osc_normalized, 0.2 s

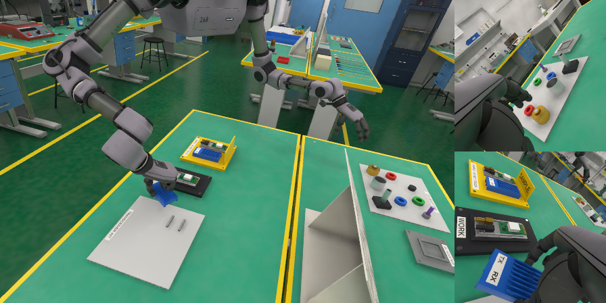R 286 -376 65, -3 1 -100, 23 97 1, 28, tips 14 17 124, 23 74 125, 5 45 63, -12 42 56, -28 40 51. L 545 388 128, 25 6 -97, -97 8 -24, 96, tips 15 12 123, 26 -105 124, 5 -106 125, -16 -106 122, -40 -102 103. Base. Camera 816 -712 641, -54 63 -56, 70 70 11

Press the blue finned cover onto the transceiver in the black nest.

[-0.120, 0.262, -0.001, -0.004, -0.019, 0.320, 0.74, 0.000, 0.000, 0.000, 0.000, 0.000, 0.000, 0.000, 0.000, 0.000, 0.000, 0.000, 0.000, 0.000, 0.000, 0.000, 0.000, 0.000, 0.000, 0.000, 0.000, 0.000, -1.00, 0.000, 0.000, 0.000, 0.000, 0.000, 0.000, 0.000, 0.000, 0.000, 0.000, 0.000, 0.000, 0.000, 0.000, 0.000, 0.000, 0.000, 0.000]
